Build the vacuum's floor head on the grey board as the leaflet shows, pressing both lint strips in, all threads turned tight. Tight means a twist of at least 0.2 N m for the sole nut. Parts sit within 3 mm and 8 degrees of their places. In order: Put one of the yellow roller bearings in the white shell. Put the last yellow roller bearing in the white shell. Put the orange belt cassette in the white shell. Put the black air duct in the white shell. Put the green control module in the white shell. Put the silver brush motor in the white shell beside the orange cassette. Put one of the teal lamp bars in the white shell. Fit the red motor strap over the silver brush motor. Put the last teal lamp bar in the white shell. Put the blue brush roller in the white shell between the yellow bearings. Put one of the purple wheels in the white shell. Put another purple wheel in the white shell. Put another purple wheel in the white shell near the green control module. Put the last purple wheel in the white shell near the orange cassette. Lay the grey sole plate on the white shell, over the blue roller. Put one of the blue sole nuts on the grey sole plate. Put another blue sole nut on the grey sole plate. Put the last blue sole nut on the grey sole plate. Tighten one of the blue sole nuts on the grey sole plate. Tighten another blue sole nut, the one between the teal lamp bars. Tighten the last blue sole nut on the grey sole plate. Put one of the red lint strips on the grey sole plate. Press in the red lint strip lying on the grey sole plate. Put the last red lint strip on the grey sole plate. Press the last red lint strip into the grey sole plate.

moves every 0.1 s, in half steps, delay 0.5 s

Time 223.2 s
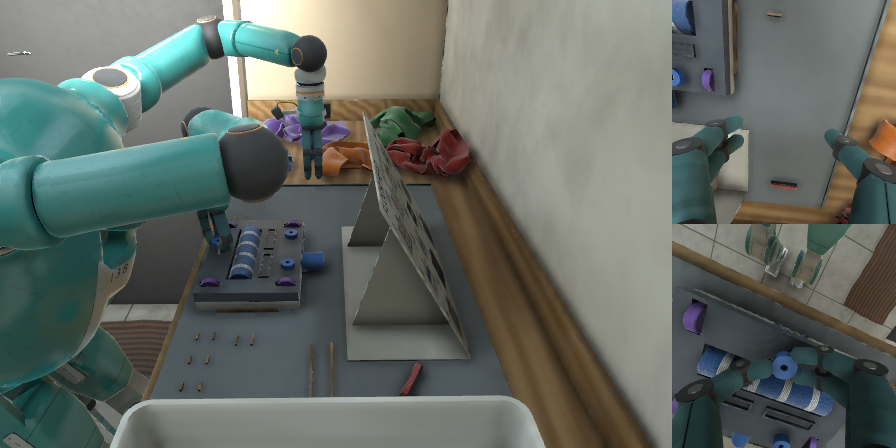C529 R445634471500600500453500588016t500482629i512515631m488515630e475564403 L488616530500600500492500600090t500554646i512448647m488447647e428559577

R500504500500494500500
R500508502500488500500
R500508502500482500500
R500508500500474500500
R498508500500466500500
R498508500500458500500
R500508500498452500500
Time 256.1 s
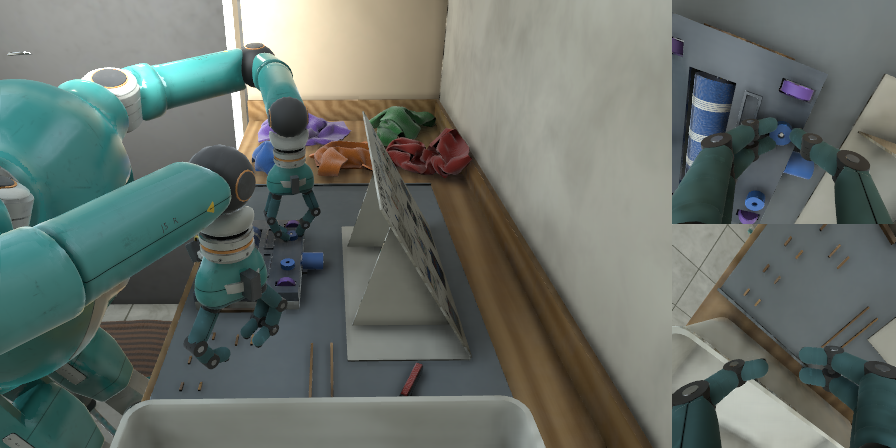C529 R471616379500600500566500575029t500476630i512522630m488522631e429559316 L479635485500600500598500521013t500515644i512485646m488484646e456570556

L496502501498604500500
L496504501498604500500
L498504502500604500500
L497504503500598500500e500498498
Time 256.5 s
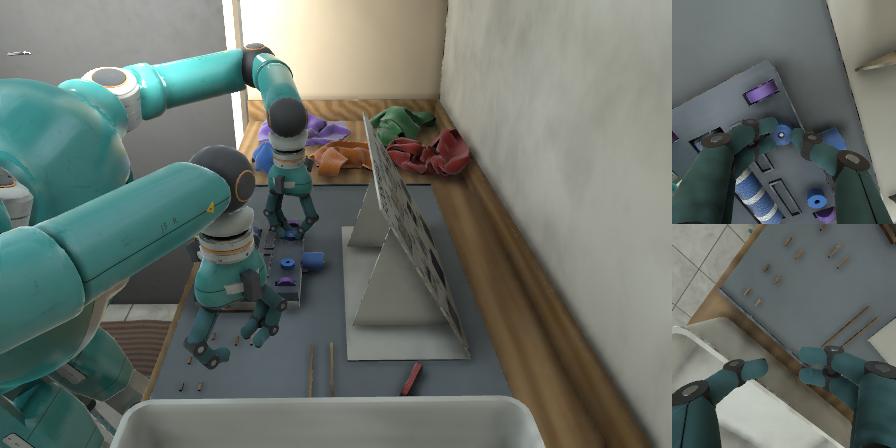C529 R470616379500600500566500575029t500476630i512522630m488522631e429558316 L479635485500600500584500446013t500515644i512485645m488484646e456570556

L497504503500562500500
hold
hold
hold
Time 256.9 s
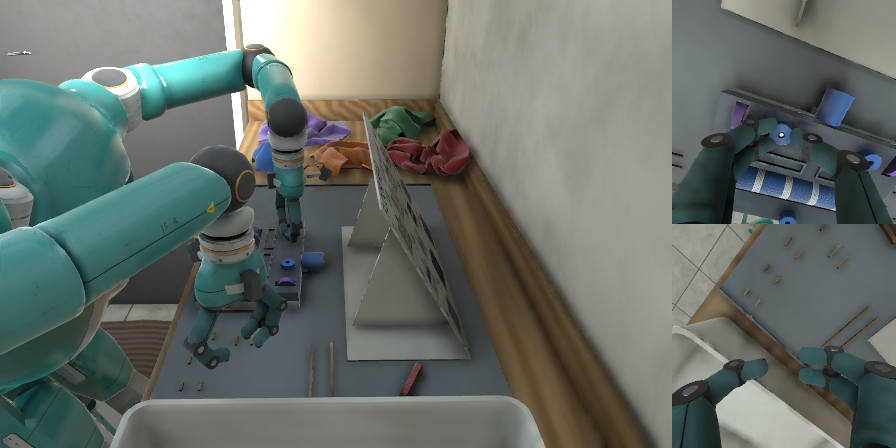C529 R470616379500600500566500575029t500476630i512522630m488522631e429558316 L479635484500600500520500402013t500515644i512485645m488485646e456571556

L499504504500548500500
L497504503500588500500
L499504504500566500500
hold
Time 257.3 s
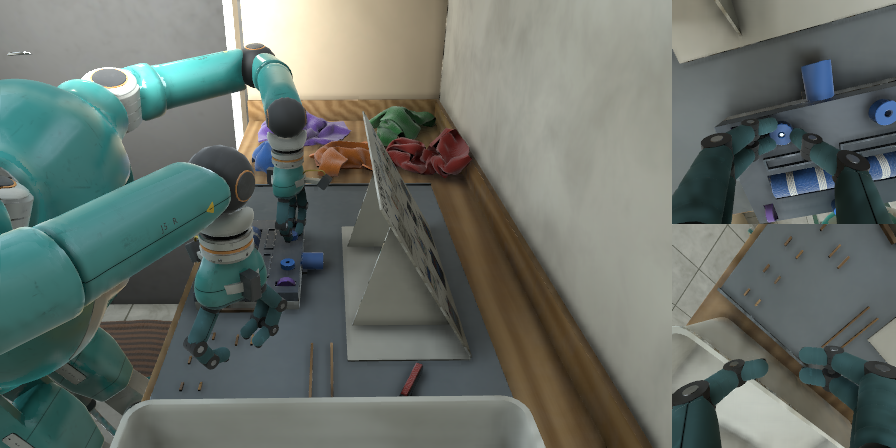C529 R470616379500600500566500575029t500476630i512522630m488522631e429559316 L479635484500600500473500404013t500515644i512485645m488485645e456570556

L500504502500504500500
hold
L499504504500504500500
L499506504500528500500
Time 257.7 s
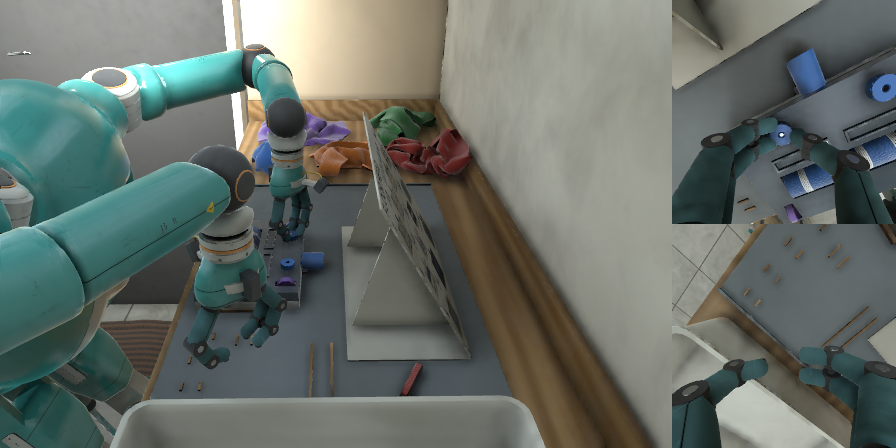C529 R470616379500600500566500575029t500476630i512522630m488522631e429559316 L478635484500600500444500417013t500515644i512485645m488485645e456571556

L499506504500550500500e497498503
L499506504500538500500
hold
hold
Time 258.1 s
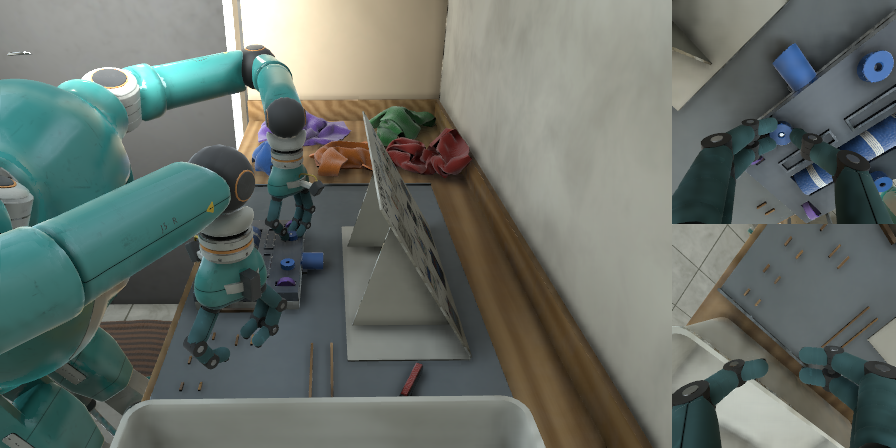C529 R470616379500600500566500575029t500476630i512522630m488522631e429558316 L478635485500600500435500424013t500515644i512485645m488485645e456571556

hold
L500506502500520500500
L499508504500536500500
L500508502500526500500
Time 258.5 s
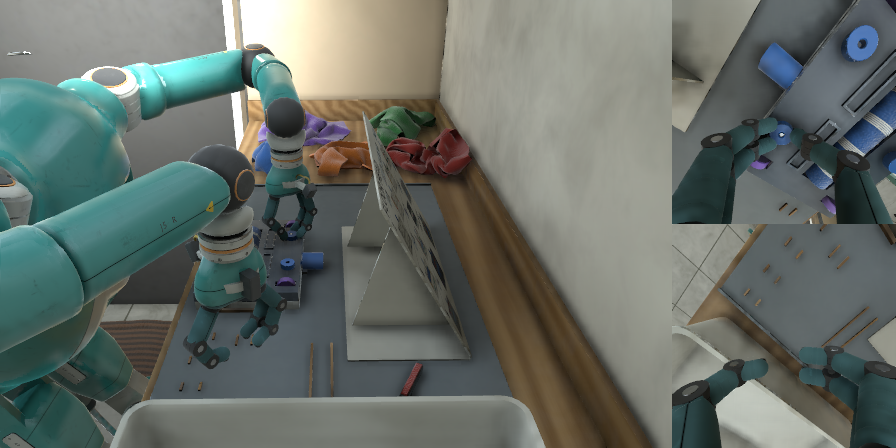C529 R470616379500600500566500575029t500476630i512522630m488522631e429558316 L478635485500600500418500442013t500515644i512485645m488485645e456570556

hold
hold
L500506502500520502500
L500506502500536500500
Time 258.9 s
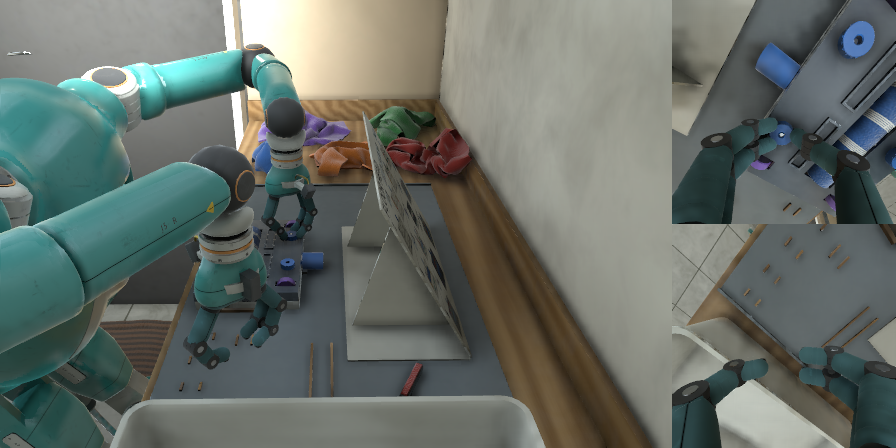C529 R470616379500600500566500575029t500476630i512522630m488522631e429558316 L478635485500600500415500448013t500515644i512485645m488485645e456570556

L502508502500526500500
hold
L502506502500504500500
hold
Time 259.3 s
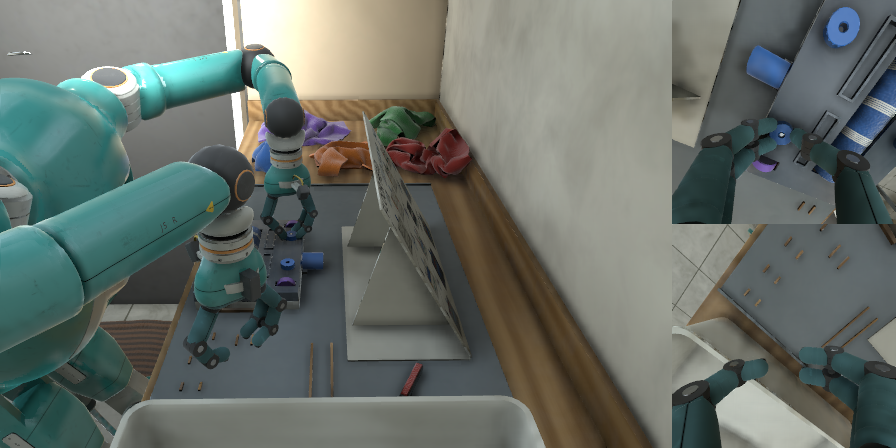C529 R470616379500600500566500575029t500476630i512522630m488522631e429558316 L478635485501600500410501457013t500515644i512485645m488485645e456571556

hold
L502508502500512500500
L502508502500522500500
L502506502500528500500
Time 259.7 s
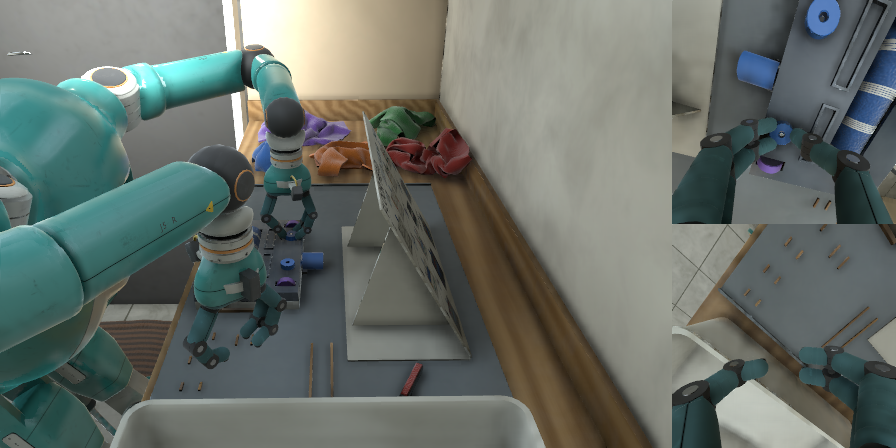C529 R470616379500600500566500575029t500476630i512522630m488522631e429558316 L478635485500600500404500473013t500515644i512484645m488485645e456571556

L502506502500526502500
L502508500500516500500
L502508500500508500500
hold
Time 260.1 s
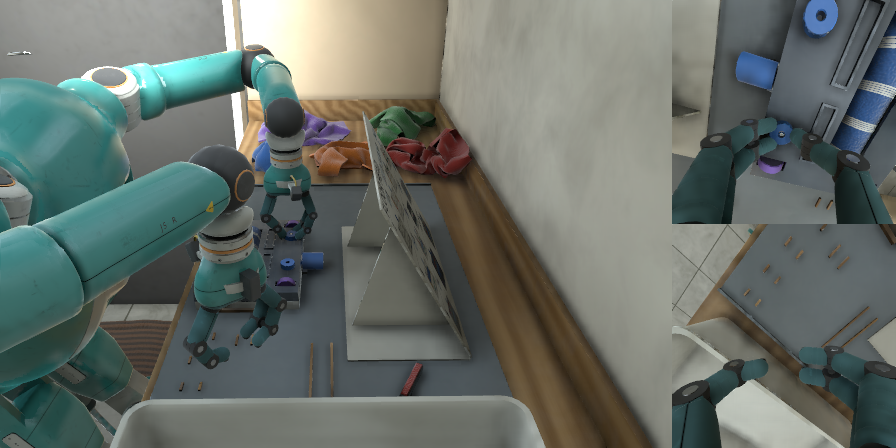C529 R470616379500600500566500575029t500476630i512522630m488522631e429558316 L478635485500600500403501476013t500515644i512484645m488485645e456571557

hold
L500504500t500479490i500518494m500517493
L500500500t500492497i500506498m500506498
L502498500t500501500i500499500m500499500
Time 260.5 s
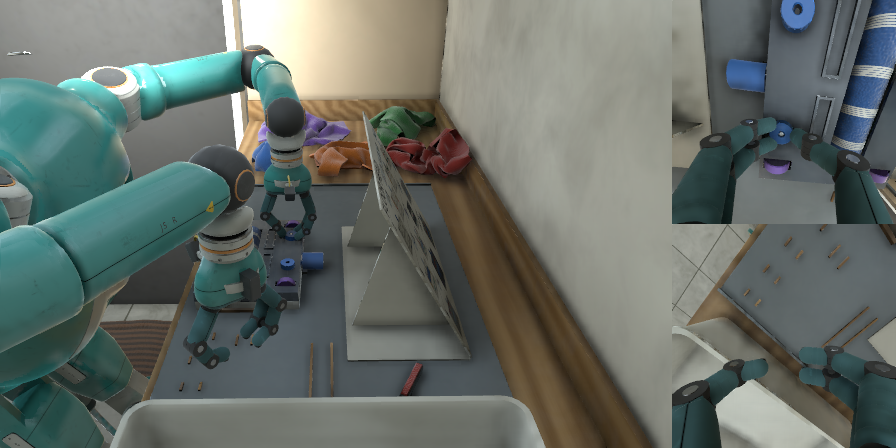C529 R470616379500600500566500575029t500476630i512522630m488522631e429558316 L478635485500600500400500491013t500515644i512484646m488485645e456571557

Lt500502500i500498500m500498500
Lt500503500i500497500m500497500
L500498500t500503500i500497500m500497500
hold
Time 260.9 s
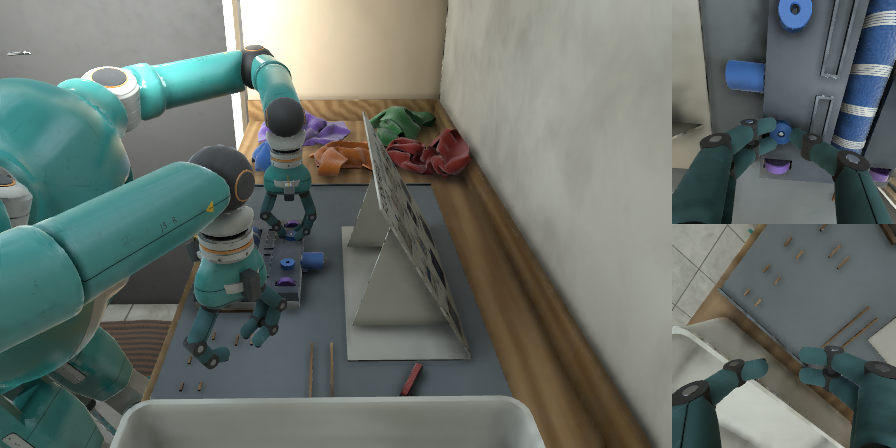C529 R470616379500600500566500575029t500476630i512522630m488522631e429558316 L478635485500600500400500493014t500515644i512484646m488485646e456571557

hold
Lt500502500m500498500
Lt500503500i500499500m500497500
R500500500 Lt500503501
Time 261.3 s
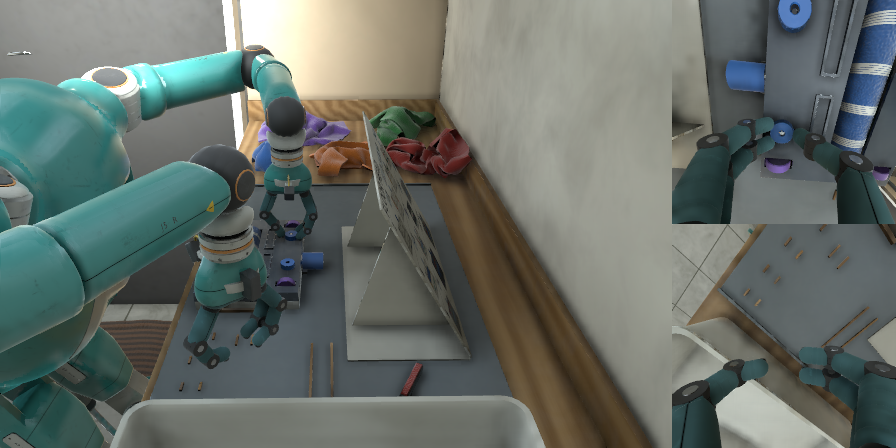C529 R470616379500600500566500575029t500476630i512522630m488522631e429558316 L478634485500600500400500493020t500519644i512481646m488482646e456571557

R500494500 Li500499500
R500486500 Li500499500
Lt500501500
R500496500
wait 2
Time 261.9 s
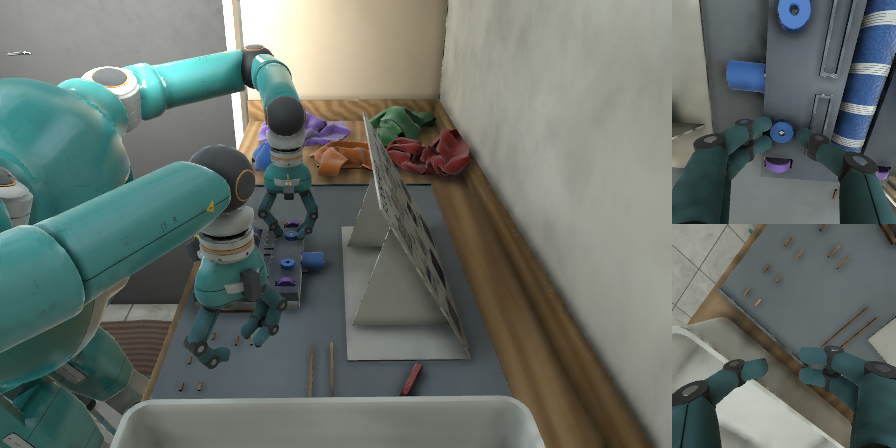C529 R470616379500600500566500575029t500476630i512522630m488522631e429558316 L478634485500600500400500493027t500522645i512478646m488478646e456571557

Rm500501500
Rt500494506i500506506m500506506
Rt500479515i500522515m500522515
Rt500463516i500540516m500539516
Rt500461510i500543509m500543509
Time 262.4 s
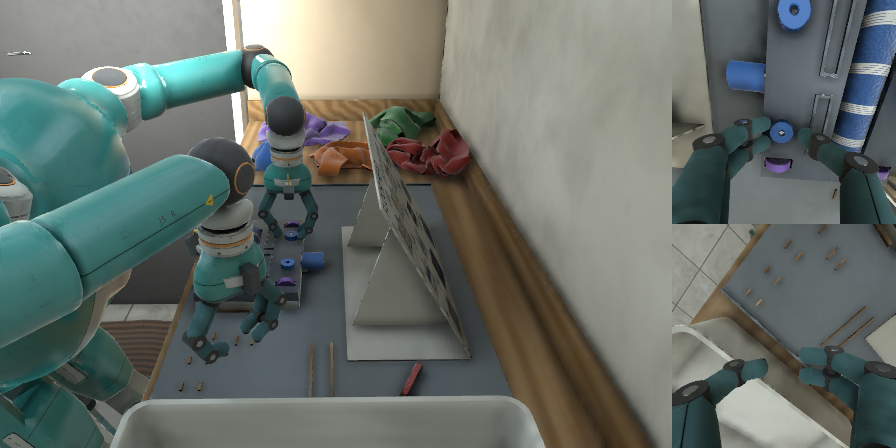C529 R470614379500600500566500575029t500476630i512522630m488522631e429558316 L478634485500600500400500493030t500524645i512477646m488478646e456571557

hold
Rt500483498i500514498m500514498
Rt500492498i500505499
hold
hold
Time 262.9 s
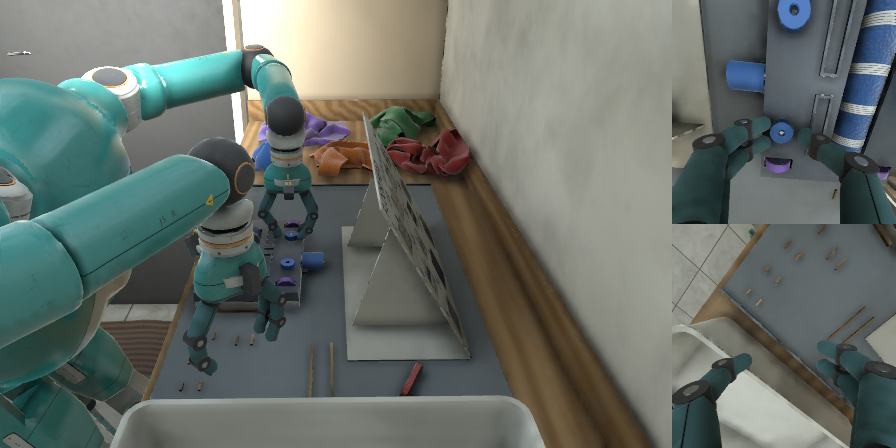C529 R470614379500600500566500575087t500448646i512552647m488552648e429558316 L478634485500600500400500493030t500524645i512477646m488478646e456571557

R500482502500496500500t500504500i500495500m500496500 L500476500e497478503
R498466510500488500500t500512500i500487500m500488500 L500448500500496500500
R493466531500466500500t500512500i500488500m500488500 L502420502500482500500
R489478551500442500500t500510500i500489500m500489500e540496521 L505402507500464500500
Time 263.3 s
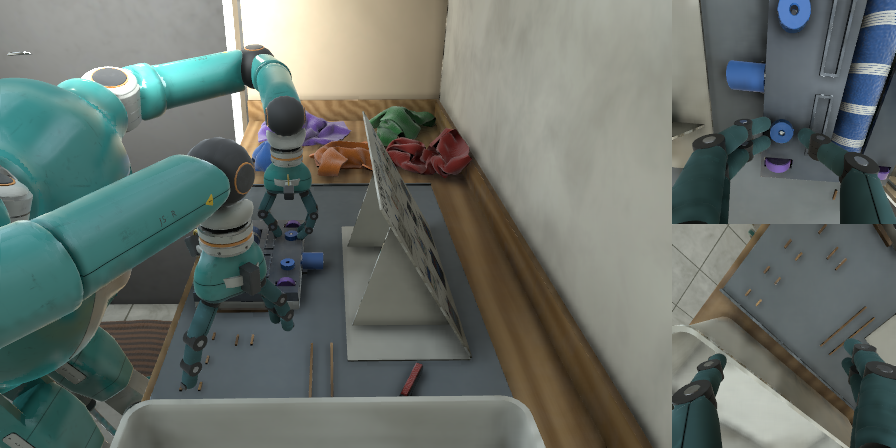C529 R470614379500600500566500575126t500426646i512574646m488573647e429558316 L478634485500600500400500493030t500524645i512477646m488478646e456571557

R484486564500428500500t500507500i500488500m500489500 L509394523500442500500
R483490570500424500500t500505500i500488500m500488500 L514400538500426500500
R482494574500422502500t500505500i500488500m500489500 L521420554500418502500
R482496574500420502500t500506500i500488500m500489500 L525440565502414502500
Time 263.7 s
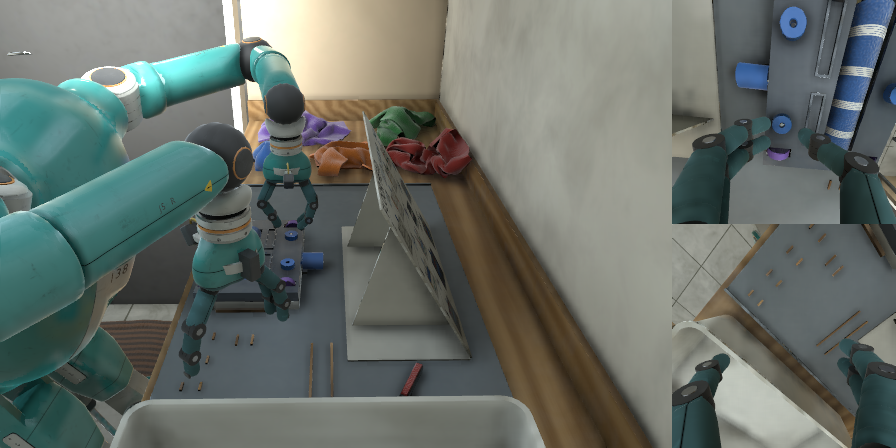C529 R470609380500600500561500579115t500433646i512565647m488565647e430557317 L478627485500600500400500491030t500524645i512477646m488478646e455567557

R482498572500422500500t500508500i500488500m500488500 L526462569502412502500e461474528
R480500571500422500500t500509499i500488500m500488500 L528476571500412500500
R480500571502422500500t500509499i500488500m500488500 L527488573500412500500
R482500572502422500500t500509500i500488500m500488500 L527496573502412500500
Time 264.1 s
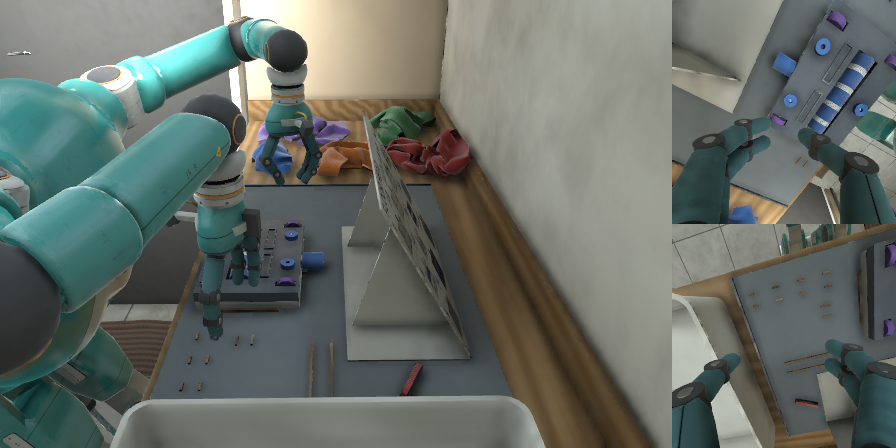C529 R466607395500600500511500599092t500442646i512551647m488552647e441557323 L480604492501600499416500447030t500524645i512477646m488478646e451556559

R484500572500422500500t500509500i500489500m500488500e554506573 L528500571502414500500
R482502572500422500500t500511500i500495500m500495500e549506576 L527506573502414500500
R482500572500422500500t500512500i500495500m500495500e544510579 L525514573500412500500
R482498572500422500500t500512500e538504580 L526520571500412500500
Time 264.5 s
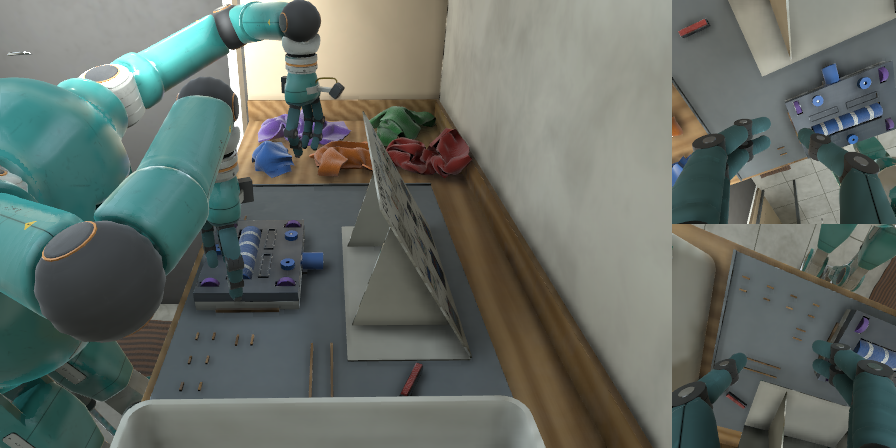C529 R461606410500600500452500588069t500451646i512537647m488538647e455560335 L486597507500600499467499406030t500524645i512477646m488478646e442551566

R480500571500420500500t500501500e527482573 L524536567502416500500
R482502572502420502500t500504499i500495499m500494499e522488576 L524548560502422500500
R482502572502422502500t500502500i500499500m500499500e520500578 L515556542500436500500
R483504570500422500500t500507499i500497499m500496499e517508581 L509562524500452500500
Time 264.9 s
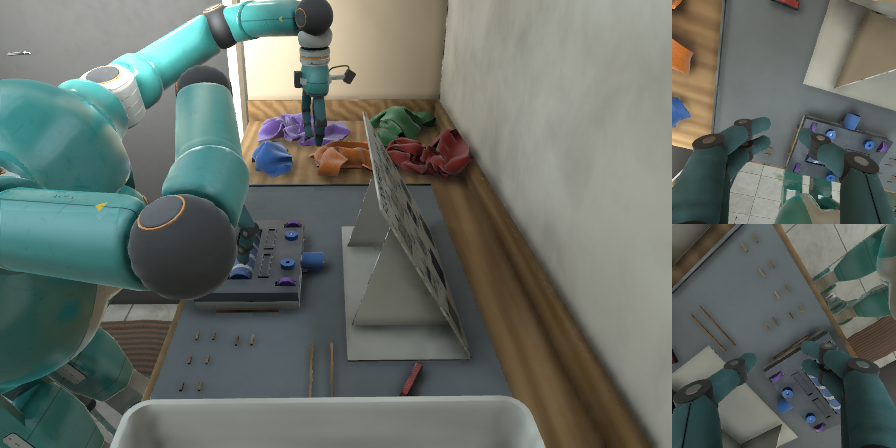C529 R457606426500600500411500545047t500463646i512526647m488527647e467563352 L491597523500600500532500405030t500524645i512477646m488478646e435552571

R483504570500422498500t500502500i500502500m500502500e513508581 L504552511500472498500
R480510571502422500500t500502500i500499500m500499500e506496575 L499540504500488498500
R480516571502422500500i500502500m500502500e501490570 L500520500
R483526568500422500500 L500504500500500500500
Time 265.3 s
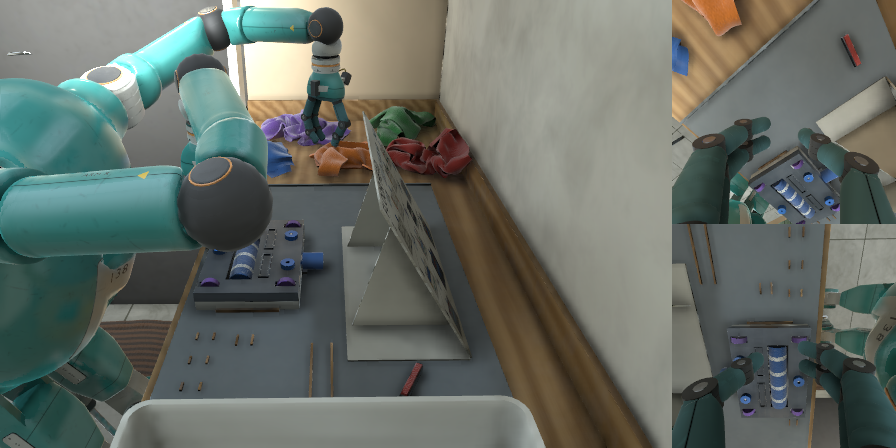C529 R453606442499600500401499486035t500470645i512522646m488523647e473561369 L496606537499600500581500442030t500524645i512477646m488478646e431554574

R485542560500426500500i500502500
R487554550502434500500
R490558535502448500500 L500500498
R496554520502462500500
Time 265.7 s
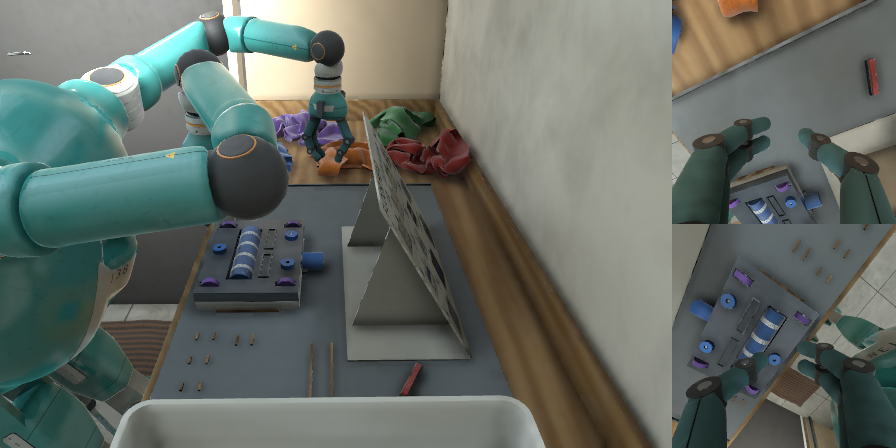C529 R448608458500600500426500433031t500474645i512522646m488522646e476562387 L496616540500600500591500458030t500524645i512477646m488478646e430557575

R498544508502476500500
R500534502500488498500
R498524500500494498500
R498516500
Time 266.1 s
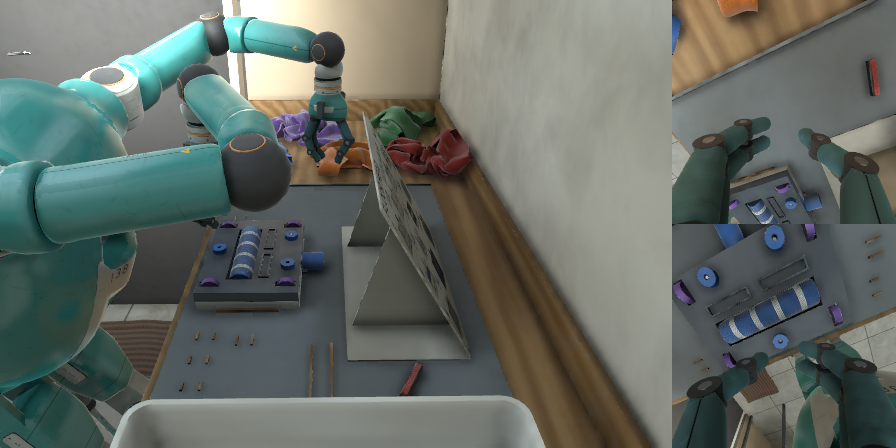C529 R445618470500600499469499405032t500474645i512524646m488524646e475567401 L496616540500600500591500457030t500524645i512477646m488478646e430557575

R500510500
hold
R500502500
hold
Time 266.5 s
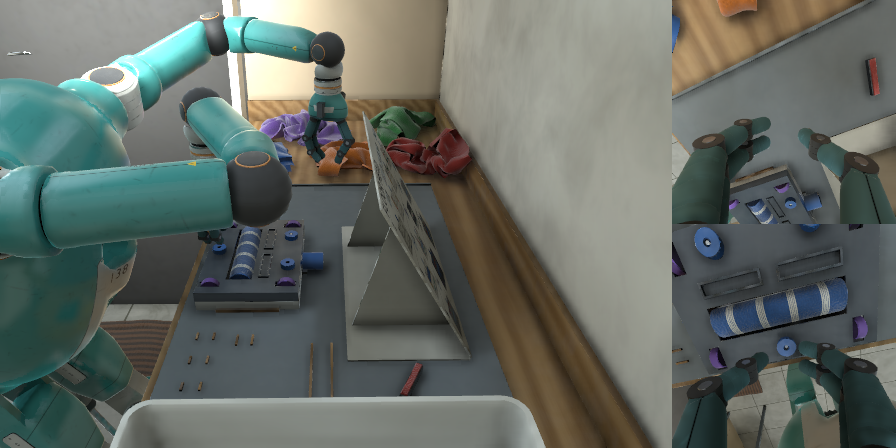C529 R445627472500600500485500401032t500474645i512524646m488524646e475573404 L496616540500600500590500457030t500524645i512477646m488478646e430557575

hold
hold
R500504498500480502500
R500510498500460502500
R500516498500452500500
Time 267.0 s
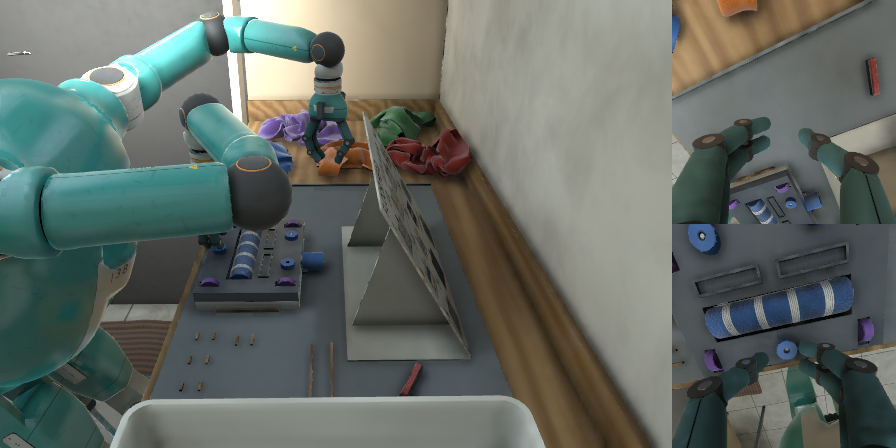C529 R444629472500600500486500401032t500474645i512524646m488524646e475575404 L496616540500600500590500457030t500524645i512477646m488478646e430557575

R498518500500452500500
R498518500500462500500
R500516500500474500500
R500514500500486500500
R500510500
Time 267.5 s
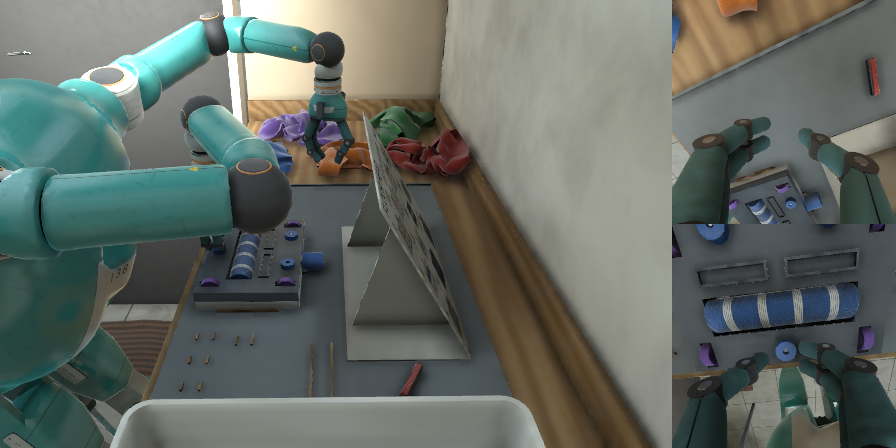C529 R444630471500600500500500400032t500474645i512524646m488524646e475576403 L496616540500600500590500457030t500524645i512477646m488478646e430557575

hold
R500506500500500500500
Rt500504499i500497499m500497499
Rt500509498i500493499m500494499
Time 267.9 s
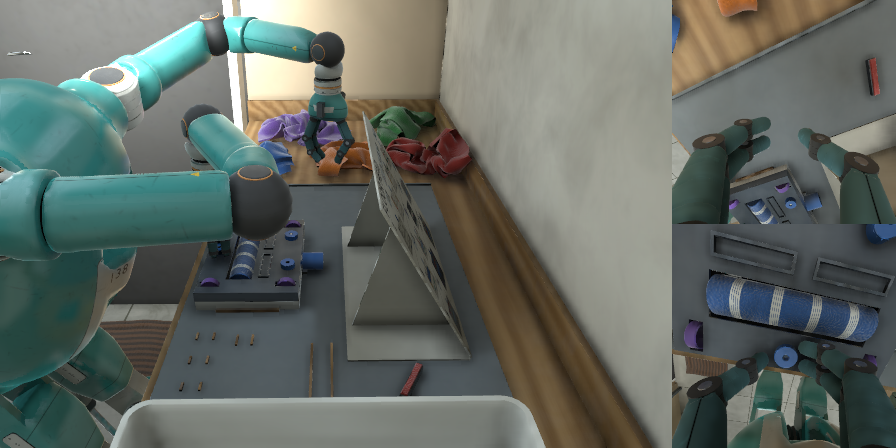C529 R444634471500600500529500404032t500474645i512524646m488524646e475578403 L496616540500600500590500457030t500524645i512477646m488478646e430557575

Rt500512497i500491498m500491498
R500500498t500511497i500492498m500492498
R500496500500502500500t500508498i500493499m500492499
R500494500500504500500t500508498i500493499
R500496500500506500500
R502498500500512500500t500510497i500492498m500492498
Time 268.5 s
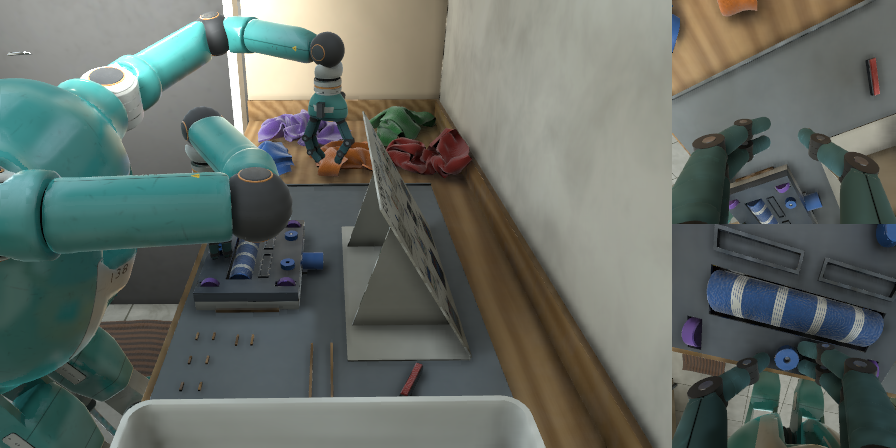C529 R444634472500600500531500405027t500477644i512522645m488522645e475579403 L496616540500600500590500457030t500524645i512477646m488478646e430557575

R502498500500524500500i500492498e500492500
R502498500500560500500
R502498500500598498500t500511496i500491497m500491497
R502498498500614498500
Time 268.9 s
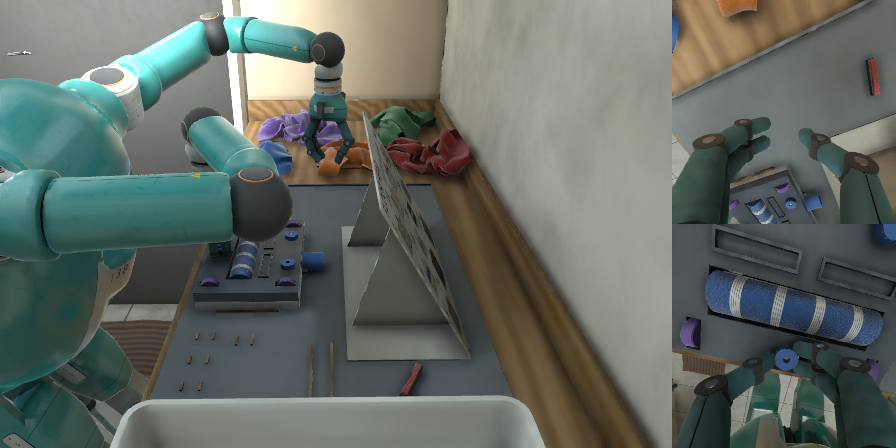C529 R444634471500600500530500405018t500483644i512518646m488517646e475579403 L496616540500600500590500457030t500524645i512477646m488478646e430557575

R502498498500616500500
R502498498500618500500
R500498498500618498500e500498498
R500498498500618498500
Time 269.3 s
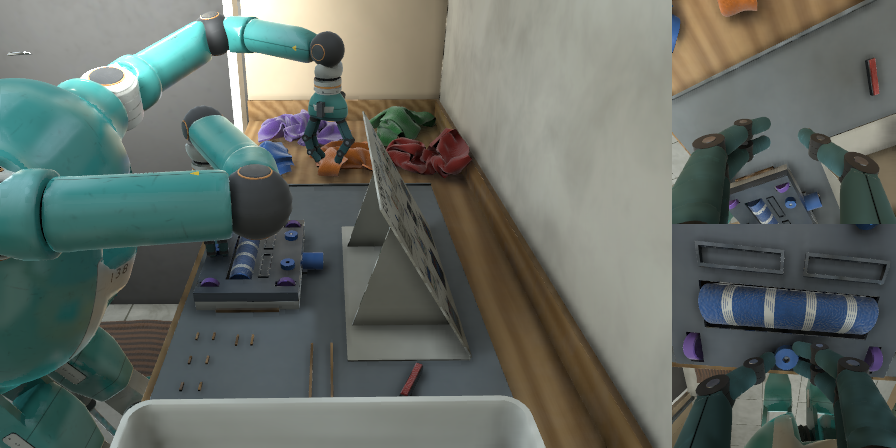C529 R444634471500600500506500400017t500483644i512517646m488517646e475578403 L496616540500600500590500457030t500524645i512477646m488478646e430556575

R500498498500618500500
R498498498500616500500
R498498498500616500500
R498498498502618500500
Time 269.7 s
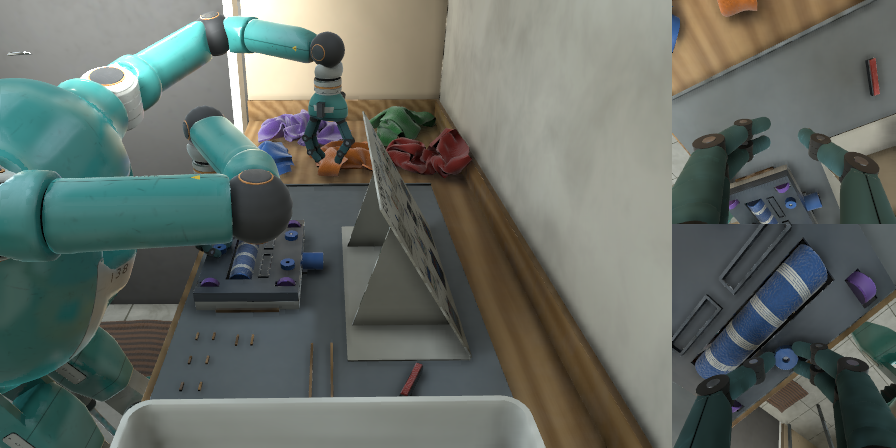C529 R445634471500600500428500431017t500483644i512517646m488517646e475579403 L496616540500600500590500457030t500524645i512477646m488478646e430557575

R497498497500618498500e500500498
R496498499500616500500
R496498499500616500500
R496498499500618500500
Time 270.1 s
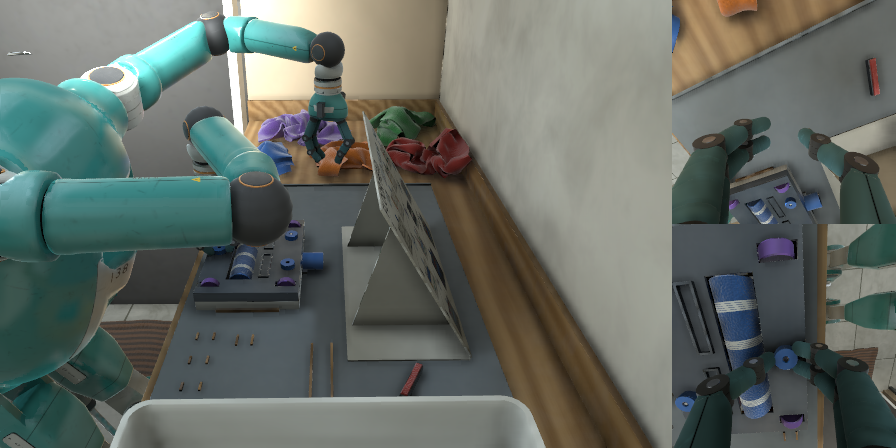C529 R445634471500600500401500513017t500483645i512517646m488517646e475580403 L496616540500600500590500457030t500524645i512477646m488478646e430556575

R496498499500618498500e500502502
R498498502500618498500
R498498502502616500500
R498498502502618500500
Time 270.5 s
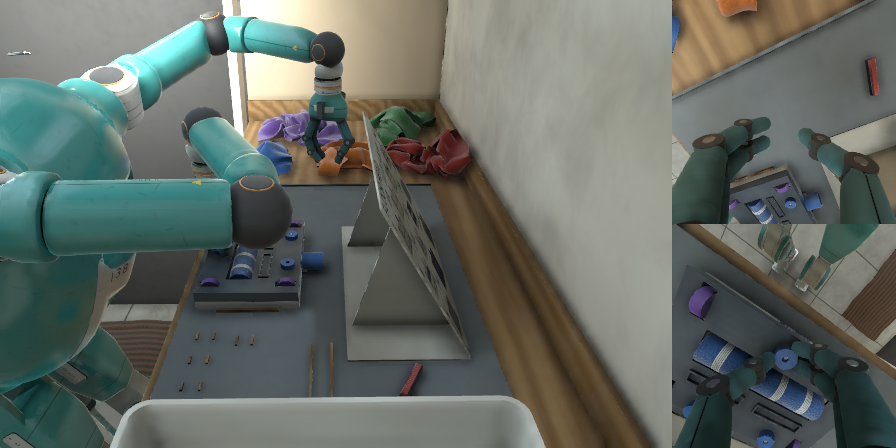C529 R445634470500600500447500585017t500482645i512516646m488517646e475581402 L496616540500600500590500457030t500524645i512477646m488478646e430556575

R498498502500618500500
R497498503500616500500e499502504
R497498503500616498500
R499498504500618498500
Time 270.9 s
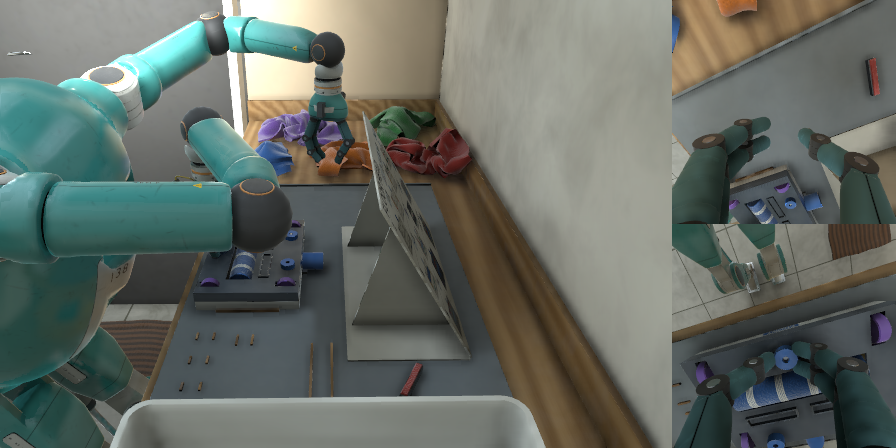C529 R445634470500600499532500595017t500483645i512516646m488517646e475582403 L496616540500600500590500457030t500524645i512477646m488478646e430556575

R499498504502618498500
R500498502502618500500
R500498502500608500500
R500498502500568500500e502498502
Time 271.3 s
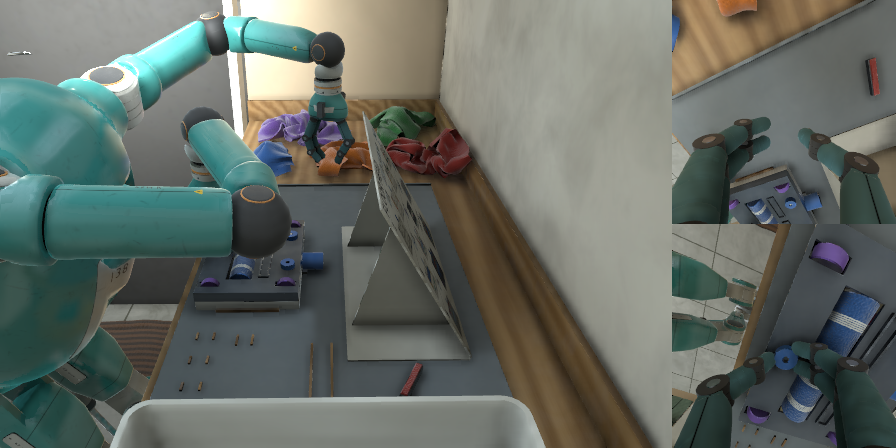C529 R444634471500600500594500535017t500483645i512516646m488517646e475585403 L496616540500600500590500457030t500524645i512477646m488478646e430556575

R500498502500524500500
hold
hold
R500498500t500508497i500493498m500493498
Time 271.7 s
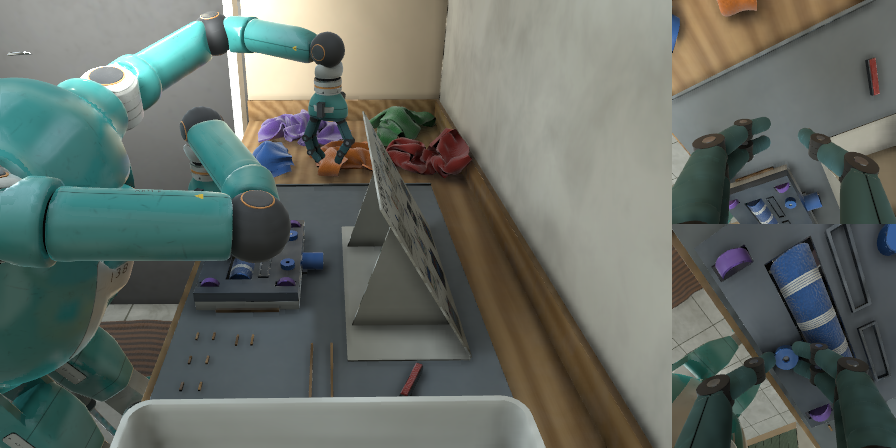C529 R444634471500600500586500449017t500483645i512517646m488517646e474587403 L496616540500600500590500457030t500524645i512477646m488478646e430556575

R500498500500498500500t500503499i500498499m500498499
R500496500500492500500t500499500i500501500m500501500
R500494500500480500500t500498500i500502500m500502500
R500494500500442500500t500497500i500503500m500503500
